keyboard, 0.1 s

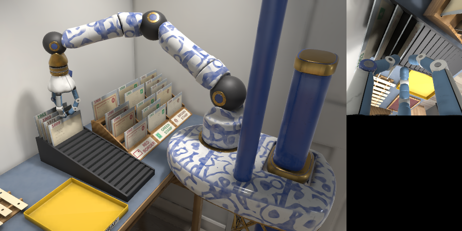R -377 503 938, -1 100 1, 87 1 -49, 18, tips 0 -17 146, 15 9 146, -15 9 146. Base. Camera 704, 2 47 88, 100 -3 0

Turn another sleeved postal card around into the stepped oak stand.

-
